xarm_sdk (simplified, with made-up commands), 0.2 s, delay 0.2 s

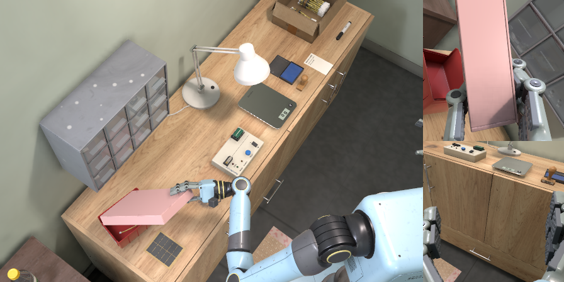R 472 -355 151, 35 93 -7, 93 -34 17, 104. L 333 627 261, 9 100 -5, 71 -3 71, 2. Camera -282 667 1720, 47 -12 -87, -17 -98 4
right.set_servo_cartesian([471.9, -355.3, 151.2, 112.6, -79.6, 137.1])
right.set_gripper_position(850)
left.set_servo_cartesian([332.7, 627.4, 261.1, 93.9, -44.8, 172.3])
left.set_gripper_position(17)

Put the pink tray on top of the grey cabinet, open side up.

right.set_servo_cartesian([471.8, -355.4, 151.3, 112.4, -79.5, 137.3])
left.set_servo_cartesian([355.9, 619.0, 309.1, 98.5, -63.4, 169.6])
left.set_gripper_position(2)
